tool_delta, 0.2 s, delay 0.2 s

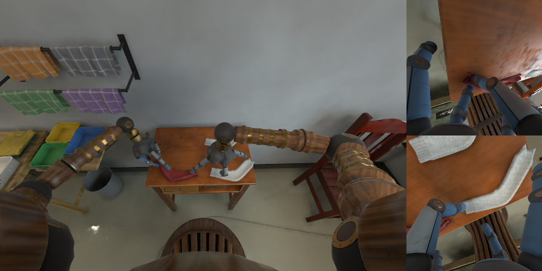R 79 771 361, 0 100 0, 29 0 -96, 60, tips 0 -40 179, 146 0 157, 0 40 179, -146 0 157. L -273 850 412, 42 85 -32, 60 0 80, 0, tips 0 11 182, 117 0 176, -1 -9 183, -124 0 174. Base. Head 0 54. Camera 861, 0 81 58, 100 0 0

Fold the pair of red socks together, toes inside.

R500500500t500500500i500500500m500500500r500500500 L489500487499513500499t500487493i499500501m501515492r503500502 B500500500
